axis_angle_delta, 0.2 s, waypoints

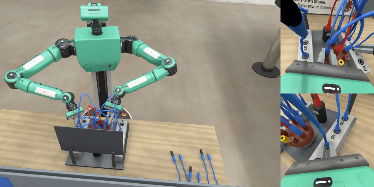R 604 -159 85, 64 31 -70, 44 -90 0, 15. L 626 19 135, 70 -44 -56, -54 -84 0, 15. Base. Camera 1588 13 1219, -73 16 -66, 18 98 4

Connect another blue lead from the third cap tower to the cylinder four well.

right position: -0.1 0.0 0.2; rotation: -0.99 0.17 -0.01 0.4; gripper: 3.0
left position: -0.2 0.1 0.1; rotation: 0.56 0.82 -0.14 0.1; gripper: 3.0
base: 0.0 0.0 0.0
